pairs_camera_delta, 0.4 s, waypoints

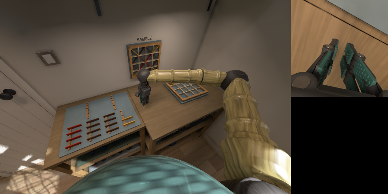R -8 35 759, 1 72 70, -56 -57 60, 17. Base. Camera 1453, 0 -71 -70

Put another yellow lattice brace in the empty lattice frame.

position x=-121 y=+86 z=-59 rotation rx=+0.5 ry=+5.9 rz=+6.8 | base forward=+0 left=+0 turn_left=+0.0
